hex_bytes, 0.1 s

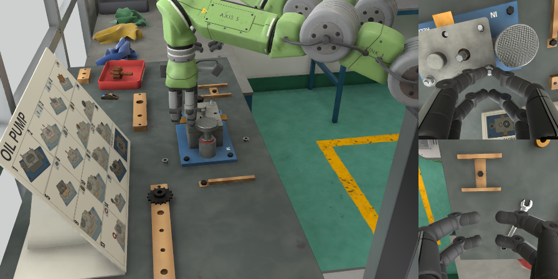R -18 496 1274, 0 100 0, -99 0 -13, 18, tips 18 -17 131, 18 17 130, -18 17 130, -18 -17 130. L -65 515 900, 0 100 0, -9 0 -100, 4, tips 18 12 147, 18 -9 147, -18 -7 147, -18 8 147. Base. Camera 606, -1 54 84, 100 2 0

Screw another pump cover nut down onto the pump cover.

800800800800800800DB48008008008008008008008008008008008007FB7F78048017FE86FFFF8007B17E78008807CE8008717D78007977DA800800800
